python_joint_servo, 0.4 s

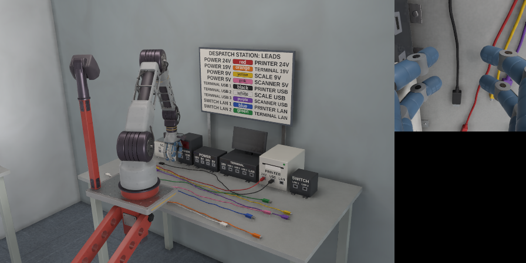R joints -21 40 110 -1 30 -160, 757 183 865, 0 -1 -100, -100 -2 0, 44, tips 19 -30 147, 18 30 147, -18 30 147, -18 -30 146. Torso joints 441. Base. Camera -838 -1025 1661, 79 52 -31, 54 -84 -4
arm.servo_j([-0.360, 0.691, 1.926, -0.012, 0.530, -2.788])
arm.gripper.move(0.044)
arm.move_thumb(0.019, -0.030, 0.147)
arm.move_index(0.018, 0.030, 0.147)
arm.move_middle(-0.018, 0.030, 0.147)
arm.move_ring(-0.018, -0.030, 0.146)
torso.move(0.441)
base.move(0.000, 0.000, 0.000)

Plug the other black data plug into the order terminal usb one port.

arm.servo_j([-0.373, 0.702, 1.915, -0.009, 0.529, -2.770])
arm.gripper.move(0.035)
arm.move_thumb(0.019, -0.024, 0.147)
arm.move_index(0.018, 0.025, 0.147)
arm.move_middle(-0.018, 0.025, 0.147)
arm.move_ring(-0.018, -0.025, 0.146)
